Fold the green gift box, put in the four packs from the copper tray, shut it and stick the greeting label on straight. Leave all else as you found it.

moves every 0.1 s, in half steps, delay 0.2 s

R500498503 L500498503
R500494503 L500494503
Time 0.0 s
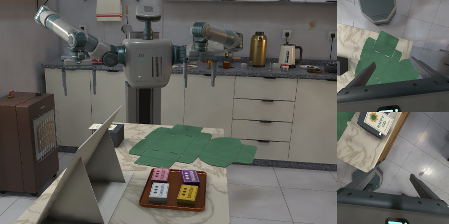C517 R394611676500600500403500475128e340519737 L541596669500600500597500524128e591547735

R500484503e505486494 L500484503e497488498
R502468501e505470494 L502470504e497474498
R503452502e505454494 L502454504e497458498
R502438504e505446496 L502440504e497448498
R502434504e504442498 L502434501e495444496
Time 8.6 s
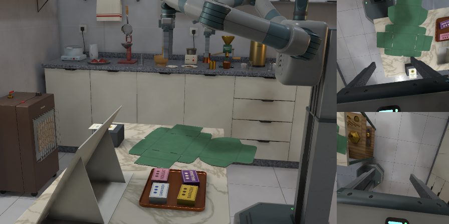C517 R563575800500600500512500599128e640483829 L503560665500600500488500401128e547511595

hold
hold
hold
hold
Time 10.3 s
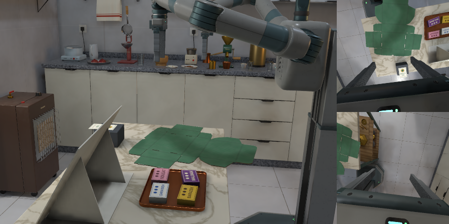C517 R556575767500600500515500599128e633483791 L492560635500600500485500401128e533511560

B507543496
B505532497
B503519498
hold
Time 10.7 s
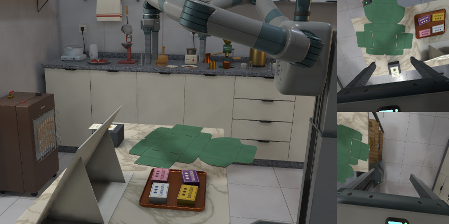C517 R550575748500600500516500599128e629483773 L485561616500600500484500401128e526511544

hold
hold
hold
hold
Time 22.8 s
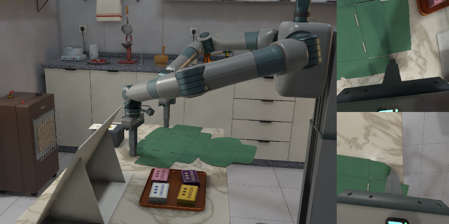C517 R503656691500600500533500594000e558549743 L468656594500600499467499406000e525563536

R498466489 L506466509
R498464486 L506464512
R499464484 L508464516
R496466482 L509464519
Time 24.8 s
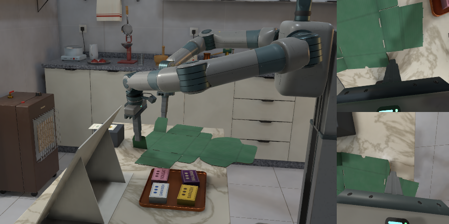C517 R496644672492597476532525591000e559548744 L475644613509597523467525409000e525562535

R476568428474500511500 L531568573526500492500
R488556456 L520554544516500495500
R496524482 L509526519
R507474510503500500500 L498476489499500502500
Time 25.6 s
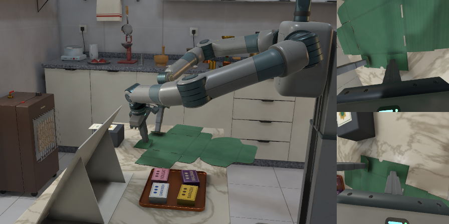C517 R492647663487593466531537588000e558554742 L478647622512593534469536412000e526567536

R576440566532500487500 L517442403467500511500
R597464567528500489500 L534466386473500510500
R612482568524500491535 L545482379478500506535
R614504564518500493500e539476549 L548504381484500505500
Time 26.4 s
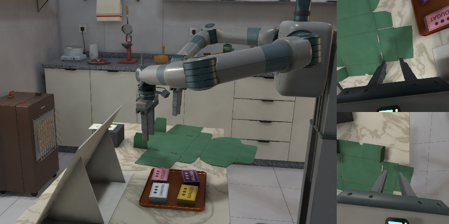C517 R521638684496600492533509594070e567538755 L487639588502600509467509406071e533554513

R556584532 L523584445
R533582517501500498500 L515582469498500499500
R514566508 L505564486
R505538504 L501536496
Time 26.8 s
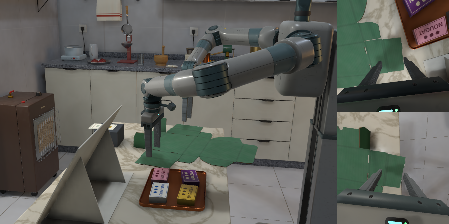C517 R531651690497600493533508594080e572545760 L491651577502600507467507406080e538559506

L503516500
hold
hold
hold
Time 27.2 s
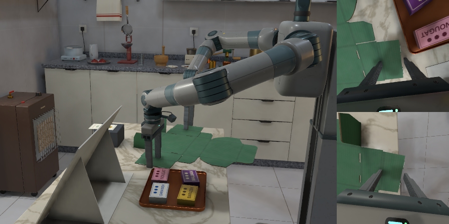C517 R532656691497600493533507594080e572548759 L491656576502600507467507406080e538562507

R501498498
hold
R502498497 L504500501
R500498490 L508500509
R496498482500498500500 L514500518
R495498479 L516500522
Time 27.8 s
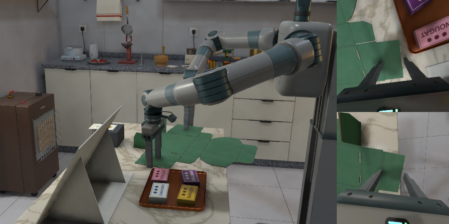C517 R532656690497600493533507594080e571548759 L491656576502600506466507406080e538562507

R496498482 L513500522
R498496489 L508498516
R497492490 L507494515
R497484490 L508486513
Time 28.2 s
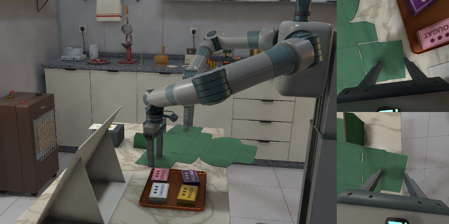C517 R531656688498600494533506594082e569548757 L492656578502600505467505406082e537562508

R498474489 L507474515
R496460482 L509458519
R493446475 L511446526e491474506
R489440464496500502507 L515440536504500498507
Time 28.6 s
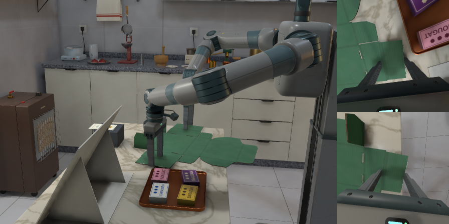C517 R531653688498600495533505594083e569546757 L493653579502600505467505406083e537560508

R486440455 L517442547
R484450451 L519450551
R484460448e476480475 L520460554
R486474452 L518474550
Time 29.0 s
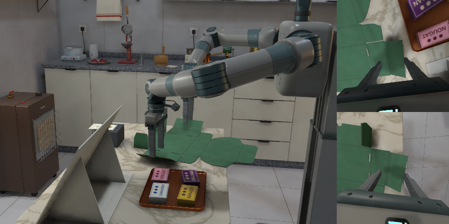C517 R529643683499600496533504594082e566541754 L494643583501600504467504406082e535555509

R489482462 L518482543
R492488477 L513490530
R499492492499500502510 L508496516
R507500515 L499504492
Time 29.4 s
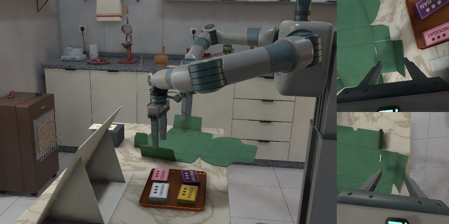C517 R527640677498600494533507594080e563539751 L496639589502600505467505406081e533554512

R514508535499500502496 L491512471
R519520549 L486522455
R521532553 L484530451502500501510
R520542550 L484540451
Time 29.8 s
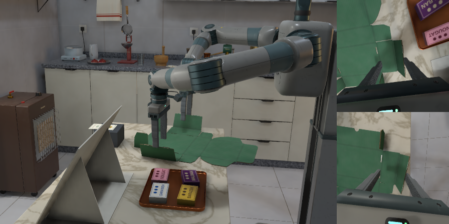C517 R528641680497600493533507594081e566539754 L495641586503600506467507406080e535554510

R518548546 L486546455500500500490
R514550535 L489550464500500500500
R511548526 L492548474
R508534513e498516496 L496534485
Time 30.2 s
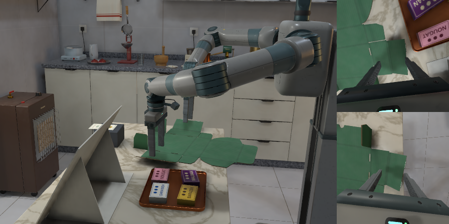C517 R531648688497600493533508594080e571544759 L493648579503600506467507406079e537558507

R505518506e495506494
Re495498496
L503500500
hold
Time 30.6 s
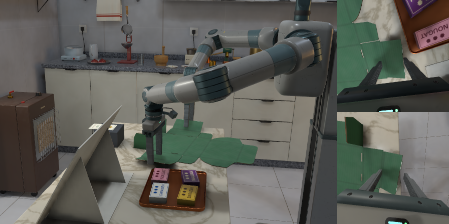C517 R532653690497600493533507594080e571545759 L492653577503600506467507406079e538560506

hold
hold
hold
R500498500 L504496501
hold
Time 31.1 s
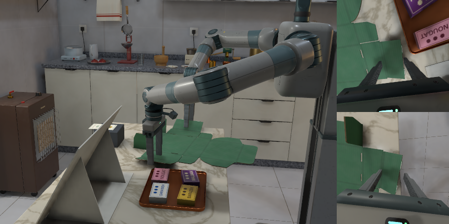C517 R532653690497600493533507594080e571545759 L492653577502600506467507406079e538560506

hold
R502498501
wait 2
R498488486 L506502499
R494476471500498500500 L509502502e498496503
R491464458 L514482515
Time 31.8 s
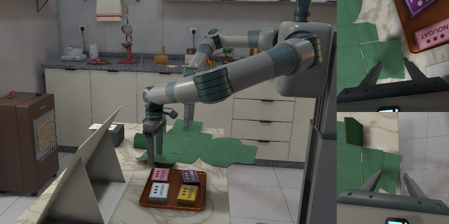C517 R531653690497600493533507594080e571545759 L492653577502600506467507406079e538560506

R489458454 L515456531
R488458456 L520440547
R488462456500500500494 L521442555500500500496
R491484471505500496500 L517470540493500502500
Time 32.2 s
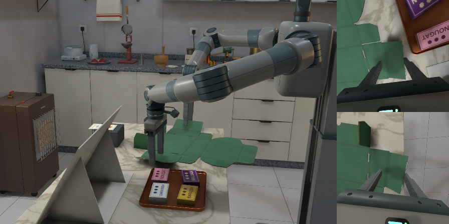C517 R530647684498600494532507594082e567542755 L494649579502600506467506406081e537557507

R498504489511500496461 L507496518489500504461
R501520498511500496500 L503516502489500504500
R503524500 L502524501
R503518500 L503518502
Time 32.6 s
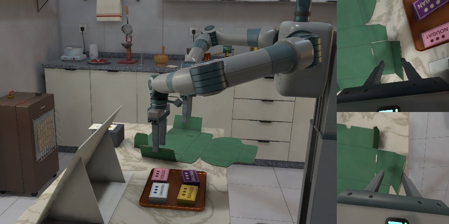C517 R528645680499600498532502595039e562541750 L496644585500600501467501406039e534556511

hold
L503504502
R501500498500500500461 L503502502500500500461
hold
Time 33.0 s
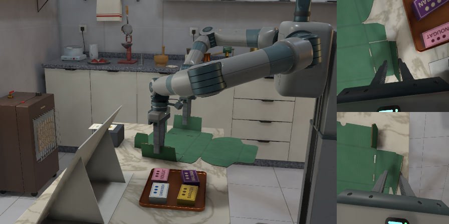C517 R528648680500600500532500595039e561542749 L496647585500600500467500406039e534557512

hold
hold
hold
hold
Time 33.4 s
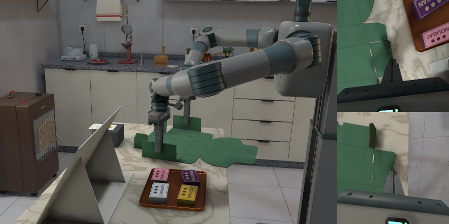C517 R528648680501600501533499595002e561542748 L496648584499600499467499406002e534557512

R501496516499492502500 L530496517503492500500
R499496534499484502500 L556494529503484500500
R500496550497478500500 L579494541503478500500
R501496556496476502500 L584494547503478500500
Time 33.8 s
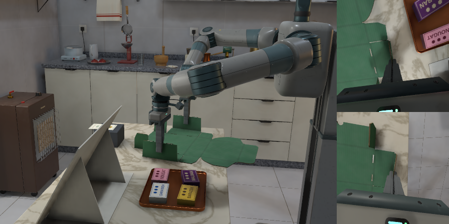C517 R528648683501600501528499596002e562542750 L500647586499600499473498404002e534557512

R501496556496476502500 L586496549503478500500
R500494550497478500500 L580494547504478498500
R501480533497484500500 L558482536
R500464510e512476511 L533464527504492498500
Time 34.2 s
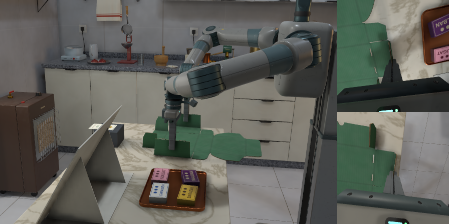C517 R528647692500600501516499599002e568541756 L512647592499600498484498401002e533559514

R501446488 L517446525
R497436473 L509436532e485466517
R496434458 L508434543
R495438446 L510438554
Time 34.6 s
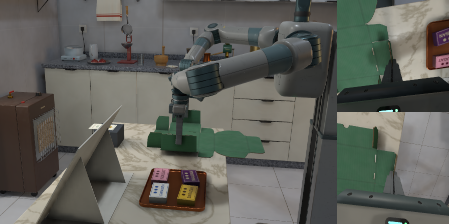C517 R528639692501600501512499599002e569536757 L516638597500600498488498401002e532556515

R493448432 L512446568
R491458421 L512458578
R491474408 L513474590
R491488408496500502518 L515488588504500498518
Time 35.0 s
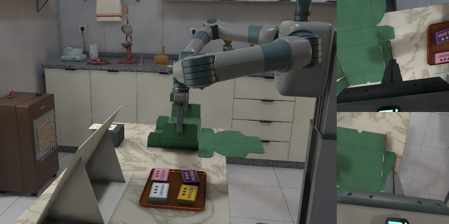C517 R527631684500600501512499599002e564530751 L518630606499600498488498401002e527551524

R493498432 L510498564
R499500472497500500518 L504496525503500500504
R507484530e519490524 L498482469
R516472576e549480561 L495470422
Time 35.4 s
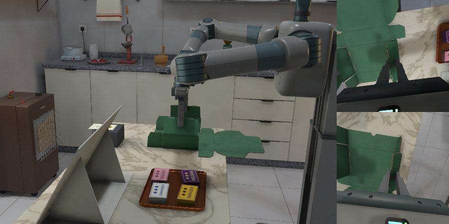C517 R525629672500600501512499599024e558531744 L519629617500600499488499401024e524552533

R520462607499500502500e571476582 L494462391
R528458610499500502491e582476588 L500460386502500501490
R557472587 L532472402
R590488557500500500493 L574488423500500500483
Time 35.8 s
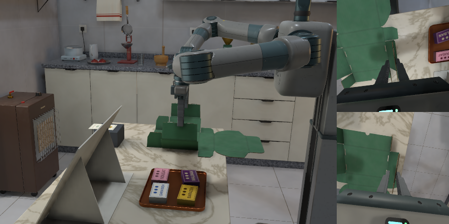C517 R528623689499600499512501599015e569527756 L518623600499600500488500401024e529548518

R617504530 L607504442
R625512515501500498495 L619514454498500499476e529512454
R614534507 L609536464e521520471
R595560506 L590560472
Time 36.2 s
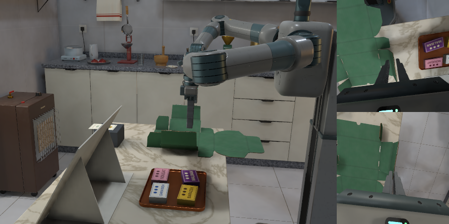C517 R544624694499600499512501599000e580527766 L532623591499600500488500401007e536548506

R563592502e499556504 L560590482
R534612501 L532610491
R514624498 L515624496
R507622498 L508624499
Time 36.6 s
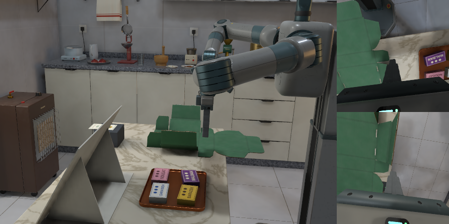C517 R557639695500600500512500599000e582535768 L544639587500600500488500401000e539556504

R505598496 L506600499
R506570499 L506568499
R504536501 L503536500
R503516500
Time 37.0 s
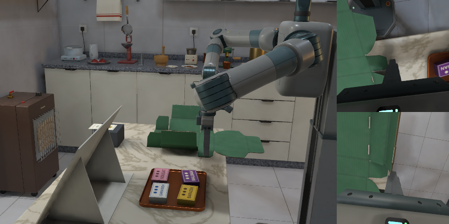C517 R557656695501600500512500599000e579547766 L544655587500600500488500401000e541567505

hold
R501500498
hold
hold
R502498491 L502498511
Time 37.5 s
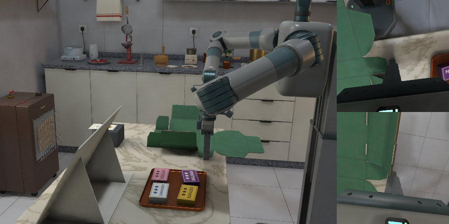C517 R557657695500600500512500599000e579549766 L544657587500600500488500401000e541569505

R502498484e482498484 L503500522
R500498483 L504500525
R500498487 L503500517
R500496493 L503498510
R501494496 L502494504
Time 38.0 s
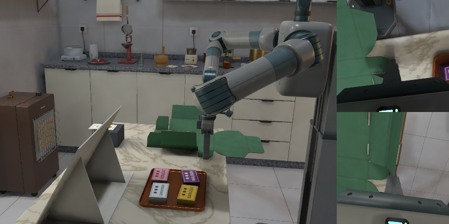C517 R557657693500600500512500599000e577548764 L545657590500600500488500401000e539570508

R501486496 L502486504
R502478494499498502500 L502476504
R500470493 L502470507
R500466490 L504466508
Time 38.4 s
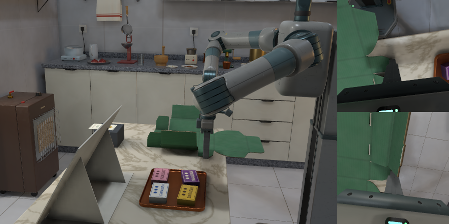C517 R557655692500600500512500599000e577548764 L545655591500600499488499401000e539569509

R501466488 L503466512
R501466486 L504466515
R500468483 L504468518
R500470483 L504472515
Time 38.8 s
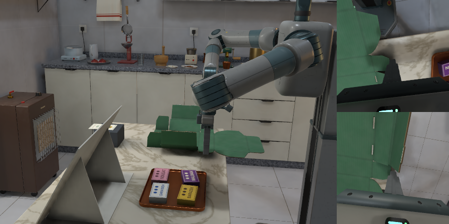C517 R557651691500600500512500599000e577545764 L545651592500600499488499401000e537566510

R501486498 L503486500
R504506518 L499506482e510492480
R506538529 L497538470
R505560526 L497560473
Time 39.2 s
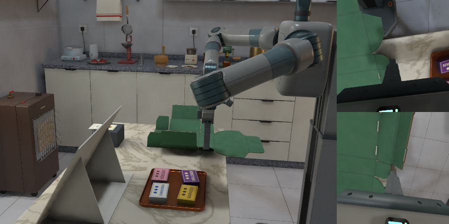C517 R557647690500600500512500599000e577543764 L545647593500600499488499401000e537565510

R504554505 L503552492
R501526486e483518485 L503524512
R497486473497500500500e484494488 L504486525504500501500
R498456469492500501500e494472498 L506458532508500499500
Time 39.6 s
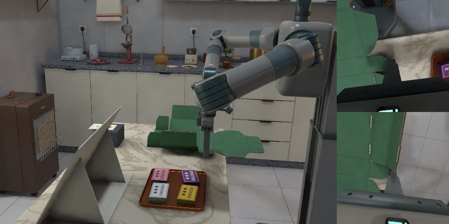C517 R557655693500600499512500599000e578548765 L545655590500600500488500401000e539568508

R496434452480500503500 L509436549520500497500
R494430431472500504500 L511430570530500497500
R491444404464500505500 L515444598538500496500
R488468384458500506500 L517470615544500495500
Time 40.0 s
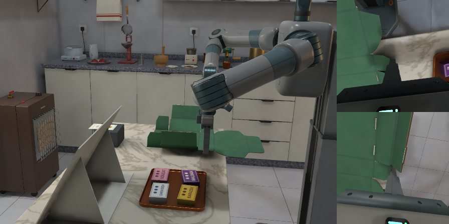C517 R556647687499600493512507599000e579543766 L545646596501600507488507401000e538565508

R486502380456500505500 L516502619544500495500
R486526385456500505500e489562484 L516526613544500495500e511558518
R489554400464500505500 L515554598537500497500e513566520
R493568422472500504500 L513568577527500497500e515568521
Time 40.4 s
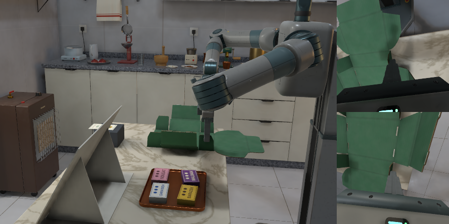C517 R554644670497596472512528595000e577549764 L547644613504596527488528405000e538571511

R498556452 L510556547517500497500
R500526480 L506526519507500500500
R503478512502500501500 L500478487499500502500
R505442536510500500500 L496440462489500502500
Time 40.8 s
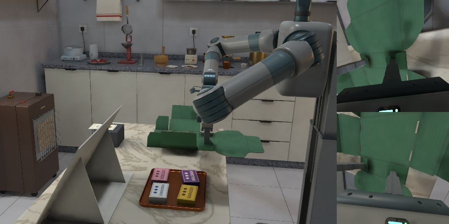C517 R553654658495591459511542590000e576559762 L549654625505591541489541410000e540579513

R504414558524500498500 L486408438473500503500
R501408563534502495510 L477398431462496504513
R486420547532514491500e468416479 L455414447462476497500
R469438525522532487513e464434471 L433440470470452490514e465438527
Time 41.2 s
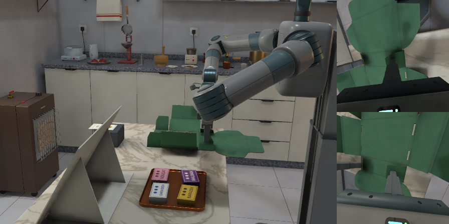C517 R553643666496595468512532594010e577549764 L547642617504595531489531406013e537570512

R454456498510548483500 L413464490482432484500e477462528
R446470482501560481514 L404476501487422483514
R443478470496564482500 L401480506490418483500
R442484467496566482513 L401482509490418483514
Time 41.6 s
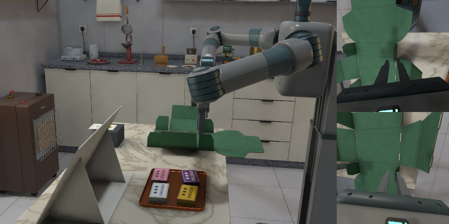C517 R546634668498597477536522591037e571540759 L534634614503598518522517404041e532561517

R445490467495566484500 L401482509490418483500
R448498466495566484514 L401486509491418486514
R453512466495566484500e474522471 L401490509491418486500
R457524464495568484513e472526467 L400496511491420486514
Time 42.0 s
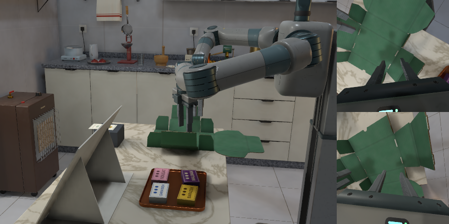C517 R538633663499597475566519573062e566542754 L519632615506599515561509421067e529560522

R463536463495568484500e472530464 L400500511492420484500
R466542462493568485514 L401506509491422486507
R467546461493566485500 L414526509494430488500
R467548461493566485513 L431554506494446491500
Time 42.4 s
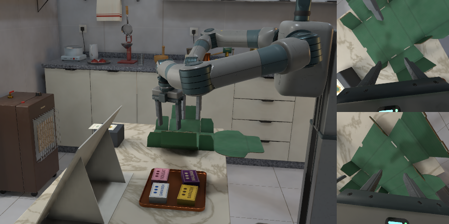C517 R530638656499596473592512537091e562546749 L500632617509599513593496463090e526560530

R467548461495566484500 L458588504496466495500
R470546463493564485500 L477606501
R480532473496546489500 L493586500
L500548500
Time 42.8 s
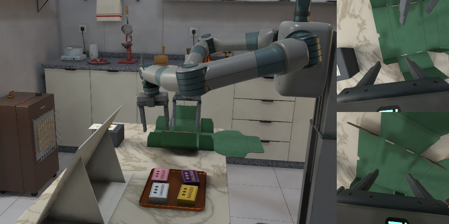C517 R524646649497595470600502499104e559554743 L490644618512599513599490488090e526566536

Le500504507
hold
hold
hold
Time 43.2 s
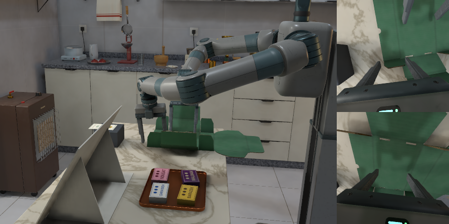C517 R522648648496595470599500488104e558557742 L490650618511599513599491488090e526569537

R500524500 L503502500
R500546500 L504502498
R503558500500498500500 L507504498500498500500
R502548501 L508504499
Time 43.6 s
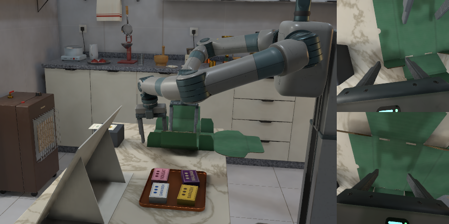C517 R522652648496595470599500488104e558559741 L490650618511599513599491488090e526569537

R503530500 L512500497
L518494496
L522476494
L526456495
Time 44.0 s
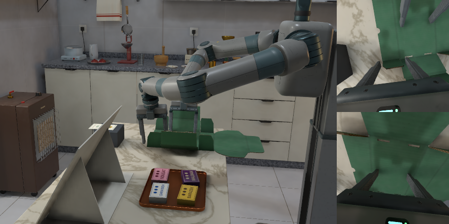C517 R522655648496595469599500489103e558561740 L492650617510599513599491489090e527569536

L535442496
L550440497
L570446497500500500500
L584454495500500503500
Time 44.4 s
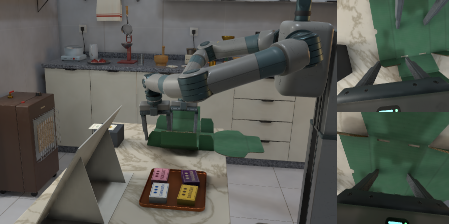C517 R522655648496595469599500489103e558561740 L495644617509599513599492489091e527565532

L598474492500502503500
L603492492501502506500
R503524500 L598512492501502506500
L588524493501500506500
